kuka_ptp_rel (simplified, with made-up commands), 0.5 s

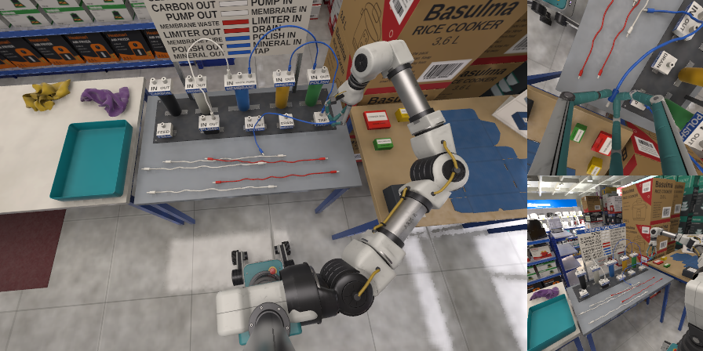R joints 114 56 -92 70 -82 102 -158, 625 -372 993, 1 7 -100, 99 -12 1, 6, tips 0 -13 199, 3 6 197, -5 7 197. Torso joints 240. Base. Camera 158 -18 1737, 35 -5 -93, -16 -99 0

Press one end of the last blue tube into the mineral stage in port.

PTP_REL {A1 -6.29, A2 2.63, A3 -5.28, A4 2.46, A5 -5.98, A6 -9.01, A7 -1.15}
GRIP(15.9)
